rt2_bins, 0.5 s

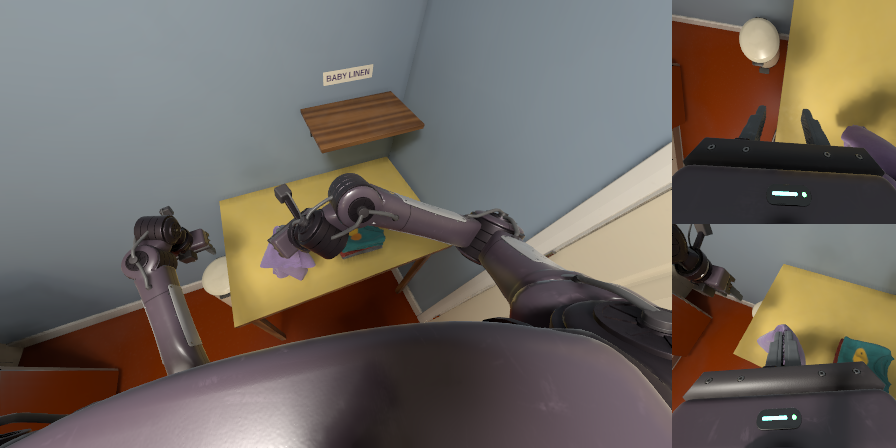R 433 64 374, 56 43 -71, 61 -79 0, 2. L 500 339 210, 20 4 -98, 24 -97 1, 50. Base. Camera 125 -12 841, 54 -10 -83, -18 -98 0

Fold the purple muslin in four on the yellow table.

0 153 132 101 127 127 122 254 128 128 128 128 128 128 138 128 128 128
